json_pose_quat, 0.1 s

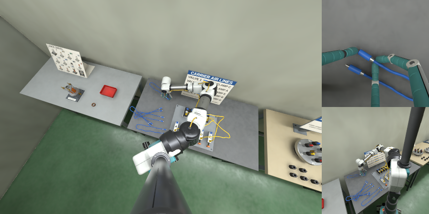R 490 -341 14, -4 -2 -100, 93 36 -4, 28, tips 0 -47 198, 6 3 199, -6 3 200. Base. Head -28 69. Camera 25 -36 1137, 32 -16 -93, -46 -89 0
{"arm": {"position": [0.490, -0.341, 0.014], "rotation": [0.010, -0.566, -0.824, 0.018], "gripper": 0.028, "thumb": [0.000, -0.047, 0.198], "index": [0.006, 0.003, 0.199], "middle": [-0.006, 0.003, 0.200]}, "base": [0.000, 0.000, 0.000], "head": [-0.482, 1.200]}

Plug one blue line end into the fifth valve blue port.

{"arm": {"rotation": [0.009, -0.566, -0.824, 0.017], "thumb": [0.000, -0.048, 0.198], "index": [0.005, 0.003, 0.199], "middle": [-0.005, 0.003, 0.200]}}
